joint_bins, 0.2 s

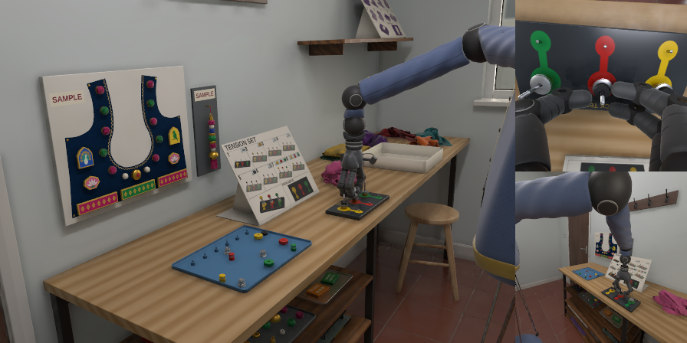R joints 101 60 -123 94 -66 4 31, 736 -550 40, 0 0 -100, -3 100 0, 23, tips 0 -24 158, 15 22 160, -15 21 160. Torso joints 727. Camera 3 915 581, 61 -75 -26, -78 -62 -4

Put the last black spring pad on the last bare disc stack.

130 129 129 130 125 129 128 38 128 128 128 128 128 128 128 128 128 128
